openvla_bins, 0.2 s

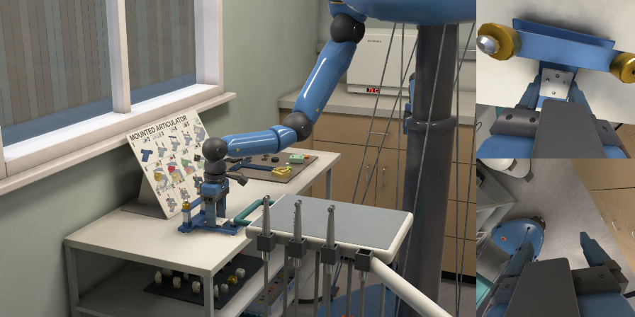R 777 -125 2739, 1 96 29, 82 -17 55, 94. L -68 187 1916, 1 96 29, 42 -26 87, 55. Base. Camera 1563, -1 -96 -29

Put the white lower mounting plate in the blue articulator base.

128 128 128 128 128 128 255 128 128 128 128 128 128 196 128 128 128
